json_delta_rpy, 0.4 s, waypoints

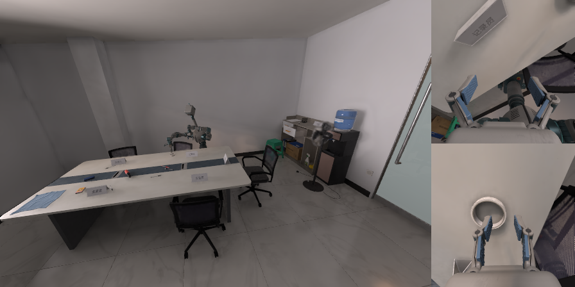R 717 -130 65, -2 0 -100, -69 -72 2, 44. L 508 146 241, 0 0 -100, 0 -100 0, 96. Base. Camera 2212 1746 1026, -78 -51 -36, -52 85 -6

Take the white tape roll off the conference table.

{"right": {"position": {"x": 6.6, "y": 2.0, "z": -24.6}, "rotation": {"roll": 0.0, "pitch": -0.8, "yaw": 0.0}}, "left": {"position": {"x": -0.3, "y": -0.3, "z": 0.2}}}
